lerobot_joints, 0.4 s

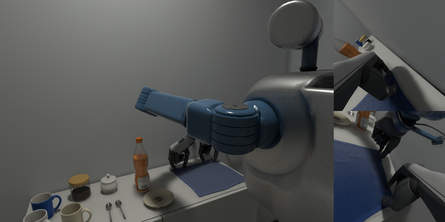R joints 56 43 -68 101 66 -55 0, 735 -119 28, 0 0 -100, 62 79 0, 26, tips 21 34 176, 21 99 178, 9 62 99, -14 57 93, -31 55 84. L joints 95 12 -120 86 79 -93 154, 746 91 31, 1 0 -100, -21 -98 0, 25, tips 21 -34 176, 22 -100 177, 9 -62 104, -14 -58 90, -30 -56 83. Torso joints 448. Camera -350 626 636, 90 -39 -21, -40 -91 -5
{"right_j1.pos": 56.3, "right_j2.pos": 43.4, "right_j3.pos": -67.9, "right_j4.pos": 100.9, "right_j5.pos": 65.9, "right_j6.pos": -54.9, "right_j7.pos": 0.5, "right_grip.pos": 19, "right_thumb_x.pos": 21.0, "right_thumb_y.pos": 33.6, "right_thumb_z.pos": 176.5, "right_index_x.pos": 21.4, "right_index_y.pos": 99.3, "right_index_z.pos": 178.2, "right_middle_x.pos": 9.4, "right_middle_y.pos": 62.2, "right_middle_z.pos": 99.4, "right_ring_x.pos": -14.3, "right_ring_y.pos": 56.9, "right_ring_z.pos": 92.6, "right_little_x.pos": -30.7, "right_little_y.pos": 55.2, "right_little_z.pos": 83.6, "left_j1.pos": 94.6, "left_j2.pos": 12.3, "left_j3.pos": -120.4, "left_j4.pos": 86.3, "left_j5.pos": 78.5, "left_j6.pos": -93.5, "left_j7.pos": 153.6, "left_grip.pos": 19, "left_thumb_x.pos": 21.0, "left_thumb_y.pos": -34.1, "left_thumb_z.pos": 176.3, "left_index_x.pos": 21.6, "left_index_y.pos": -99.7, "left_index_z.pos": 177.4, "left_middle_x.pos": 8.9, "left_middle_y.pos": -61.8, "left_middle_z.pos": 104.0, "left_ring_x.pos": -13.9, "left_ring_y.pos": -58.2, "left_ring_z.pos": 90.2, "left_little_x.pos": -30.3, "left_little_y.pos": -55.7, "left_little_z.pos": 83.1, "t1.pos": 448.3}

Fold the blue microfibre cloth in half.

{"right_j1.pos": 56.9, "right_j2.pos": 43.5, "right_j3.pos": -67.6, "right_j4.pos": 101.4, "right_j5.pos": 66.2, "right_j6.pos": -55.7, "right_j7.pos": 0.9, "right_grip.pos": 18, "right_thumb_x.pos": 21.2, "right_thumb_y.pos": 34.4, "right_thumb_z.pos": 176.6, "right_index_x.pos": 21.6, "right_index_y.pos": 98.3, "right_index_z.pos": 178.0, "right_middle_x.pos": 9.2, "right_middle_y.pos": 61.6, "right_middle_z.pos": 103.8, "right_ring_x.pos": -14.4, "right_ring_y.pos": 57.0, "right_ring_z.pos": 92.7, "right_little_x.pos": -29.6, "right_little_y.pos": 55.8, "right_little_z.pos": 84.7, "left_j1.pos": 95.6, "left_j2.pos": 12.7, "left_j3.pos": -119.7, "left_j4.pos": 87.1, "left_j5.pos": 79.1, "left_j6.pos": -94.4, "left_j7.pos": 153.4, "left_grip.pos": 18, "left_thumb_x.pos": 21.1, "left_thumb_y.pos": -34.8, "left_thumb_z.pos": 176.3, "left_index_x.pos": 20.9, "left_index_y.pos": -98.2, "left_index_z.pos": 177.7, "left_middle_x.pos": 8.8, "left_middle_y.pos": -61.5, "left_middle_z.pos": 105.0, "left_ring_x.pos": -13.9, "left_ring_y.pos": -57.4, "left_ring_z.pos": 93.5, "left_little_x.pos": -30.3, "left_little_y.pos": -55.5, "left_little_z.pos": 84.9, "t1.pos": 448.5}
